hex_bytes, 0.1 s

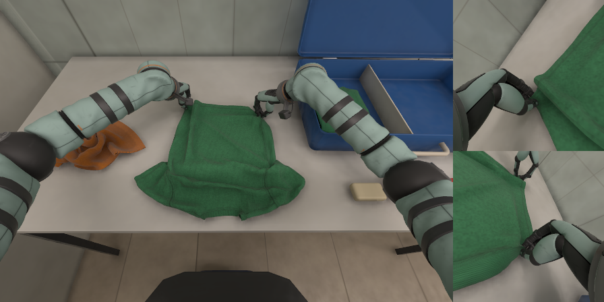R 115 476 454, -2 100 2, -71 -3 70, 0, tips 13 37 102, 17 48 105, 3 46 104. L -137 477 497, 1 100 3, -20 3 -98, 1, tips 13 -34 103, 17 -47 105, 3 -48 104. Base. Head 0 44. Camera 496, 0 84 55, 100 0 0

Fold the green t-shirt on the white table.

8007FF7B4800800800FF98008008008008008008008008007E980E7B5800800800FFF8008008008008008007FD8177FA800800800800800
